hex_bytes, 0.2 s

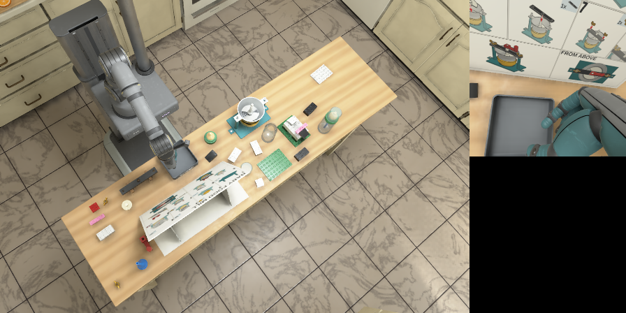R -145 1351 455, 8 77 63, -4 64 -77, 14, tips 13 20 105, 13 58 105, 6 36 62. Base. Camera 1500, 6 95 32, 100 -7 0

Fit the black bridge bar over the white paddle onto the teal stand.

69884A74D813899576D04800800800800800800800800800800800800
